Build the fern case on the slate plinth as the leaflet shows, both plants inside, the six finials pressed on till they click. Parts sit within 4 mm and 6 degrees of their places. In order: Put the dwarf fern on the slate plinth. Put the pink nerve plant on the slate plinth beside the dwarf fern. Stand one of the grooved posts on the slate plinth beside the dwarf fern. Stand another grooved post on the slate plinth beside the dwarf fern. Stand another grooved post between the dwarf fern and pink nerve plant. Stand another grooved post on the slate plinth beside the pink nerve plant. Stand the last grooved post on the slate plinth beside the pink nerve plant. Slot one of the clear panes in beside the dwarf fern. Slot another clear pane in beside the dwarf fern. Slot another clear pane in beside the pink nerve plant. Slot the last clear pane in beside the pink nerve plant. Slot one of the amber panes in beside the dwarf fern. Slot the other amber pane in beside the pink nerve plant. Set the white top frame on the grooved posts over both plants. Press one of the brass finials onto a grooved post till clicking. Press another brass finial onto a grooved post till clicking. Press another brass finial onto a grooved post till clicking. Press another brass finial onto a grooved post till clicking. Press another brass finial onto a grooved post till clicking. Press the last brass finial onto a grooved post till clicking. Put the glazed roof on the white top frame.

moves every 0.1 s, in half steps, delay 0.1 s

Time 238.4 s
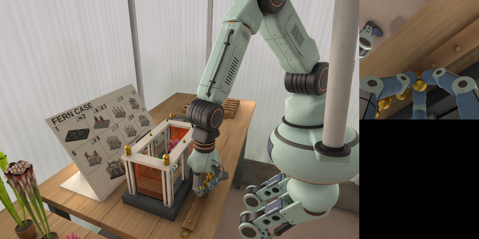C524 R516615372501600500400501506008t500489644i511506645m489507645e554483408

R500486500
hold
hold
R500482500
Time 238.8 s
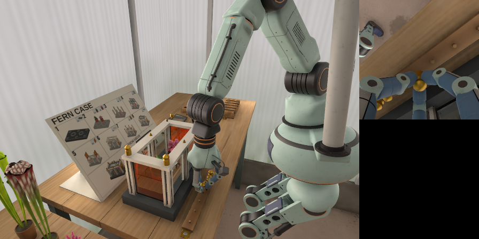C524 R516612372501600500400501506008t500489644i511505645m489507645e555481409

R500462500
R500434500
R498412502
R492402505
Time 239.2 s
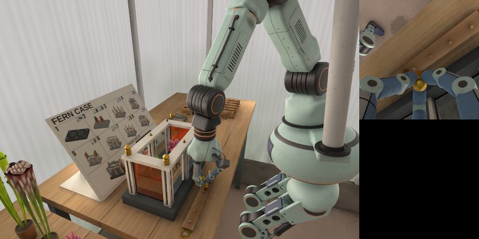C524 R515604372500600500400500505008t500489644i511505645m489507645e559477412

R483400511
R468406521
R453418530
R440434539502500500500
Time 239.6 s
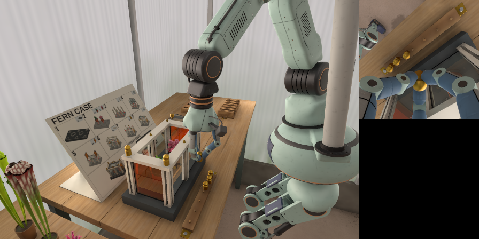C524 R511582374500600499400500505008t500489644i511505645m489507645e567469419

R432446546i457477451m542475451
R423458554
R419468557
R417472555502500502500
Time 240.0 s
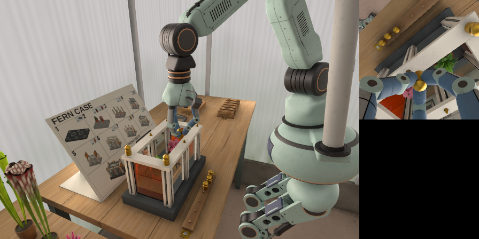C524 R497569384501600500400501505008t500489644i511506645m489507645e565469423

R417474555
R425492552
R438510543
R462526525
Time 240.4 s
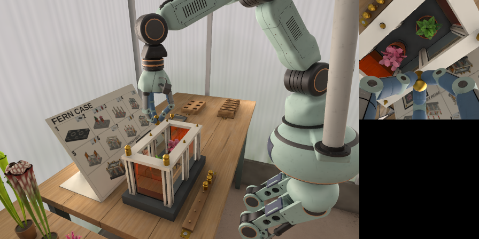C524 R479565396500600500400500505008t500489644i511506645m489507645e556475425

R487532509
R500520500
hold
R500502500
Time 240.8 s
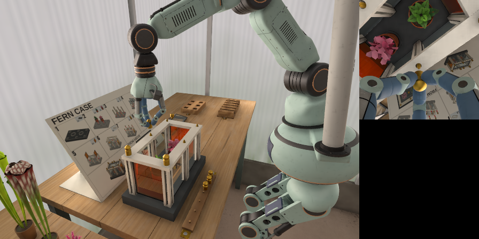C524 R474570399500600500400500505008t500489644i511506645m489507645e552479426

hold
R500502500500500502500
R502510500500500504500
R504520500500500504500
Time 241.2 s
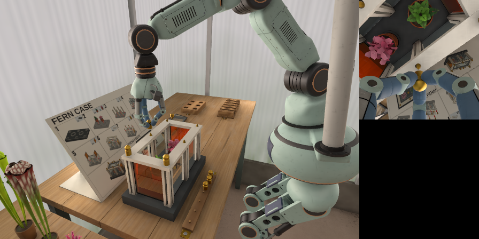C524 R474570399499600500400499505008t500489644i511506645m489507645e552479426

R502522500
R500522500
R500524500
R500524500
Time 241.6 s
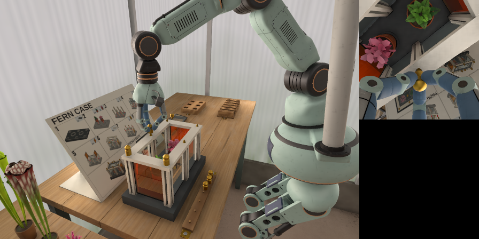C524 R474575399497600500400497505008t500489644i511506645m489507645e552479426

R500524500
R500528500500500500500
R500528500
hold
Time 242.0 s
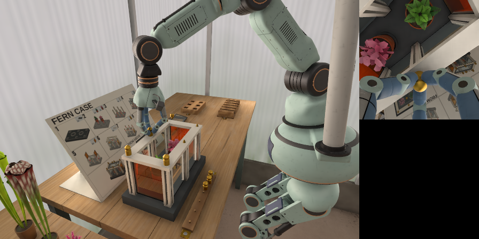C524 R474577399496600500400496505008t500490644i511506645m489507645e551480426

hold
R502518500
R502510500
R500502500
R500494500
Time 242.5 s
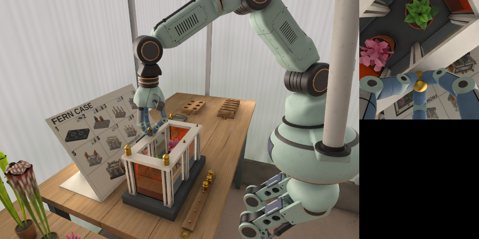C524 R474577399496600500400496505008t500489644i511506645m489507645e552480426

hold
hold
hold
hold
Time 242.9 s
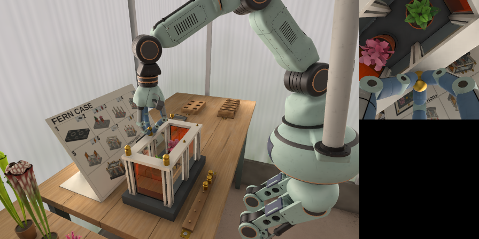C524 R474577399497600500400497505008t500489644i511506645m489507645e552480426

hold
R500500500t500527481i464480467m535479467
Rt500510495i486492492m514491492
Rt500499500i501500500m499500500
Rt500497500i502502500m498501500
Rt500496499i503502499m497502499
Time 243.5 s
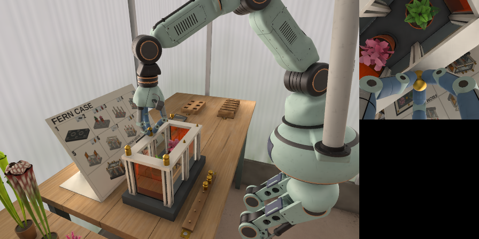C524 R474577399497600500400497505012t500487645i513506646m488508646e551480426

Rt500493500i506504500m495503500
Rt500492501i506504500m494503500
Rt500495502i504503501m496502501
R500502500
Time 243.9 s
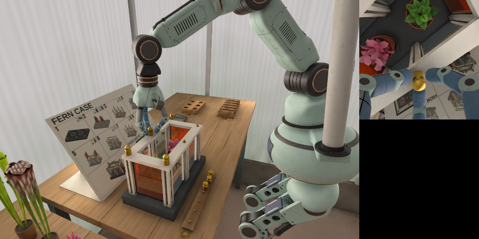C524 R474577399497600500400497505026t500479645i518510646m482511646e551480426

hold
hold
hold
R500482500
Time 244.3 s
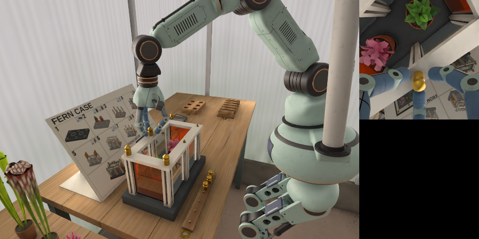C524 R474577399497600500400497505028t500478646i519511646m481511646e551480426

R504464498
R525456490
R550458478
R573478466500500498500
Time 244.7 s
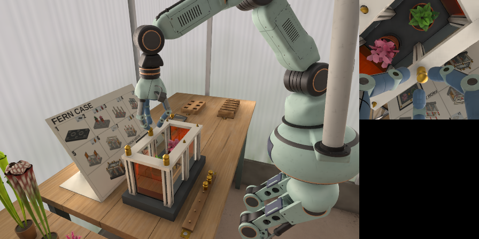C524 R478570397497600500400497505028t500478646i519511646m481511646e555477426

R586502461500500496500
R590512458
R590516460500500496500
R588522461
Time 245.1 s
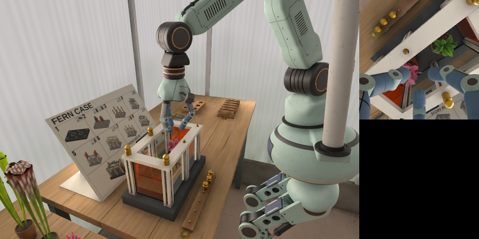C524 R497570389498600500400498505028t500478646i519511646m481511646e565469426

R584534461
R573554466498500496500
R561572471
R542586482
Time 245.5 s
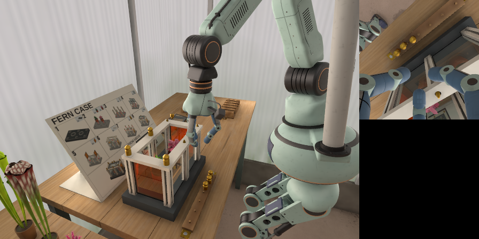C524 R514579382500600500400500505028t500478646i519511646m481511646e571465424

R525596490
R510596495
R502592498
R500570500
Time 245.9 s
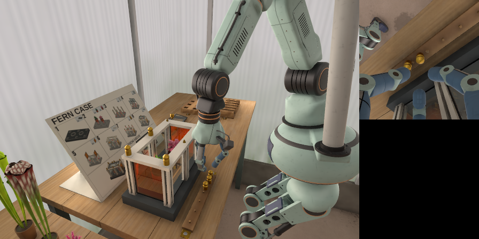C524 R519600380501600500400501505028t500478646i519511646m481511646e564471418

R500548502
R500524502
hold
hold
